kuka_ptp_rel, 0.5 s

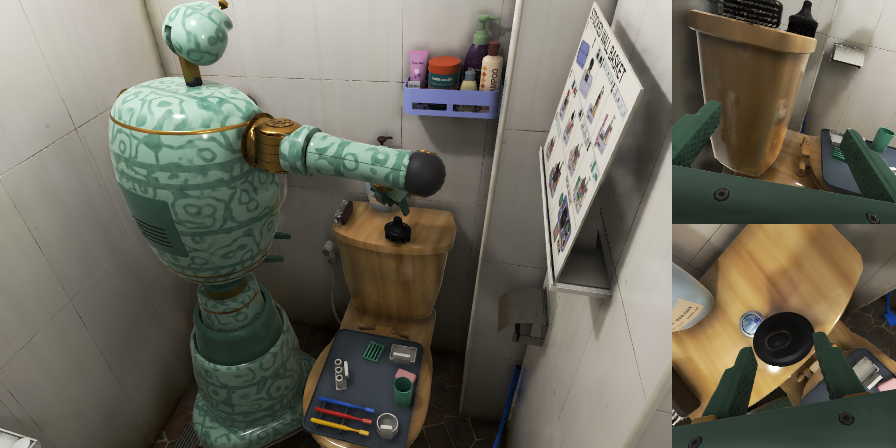R joints 88 83 -112 133 59 -70 -77, 393 -357 439, 43 -6 -90, -27 -96 -7, 51. L joints -11 3 -16 64 141 -70 54, 262 4 237, 46 -89 0, -89 -46 -1, 106. Torso joints 325. Base. Camera -608 -885 1228, 64 49 -60, 56 -83 -7

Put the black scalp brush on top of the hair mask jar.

R: PTP_REL {A1 -3.05, A2 -0.32, A3 -1.78, A4 3.15, A5 -9.76, A6 -1.06, A7 0.70}
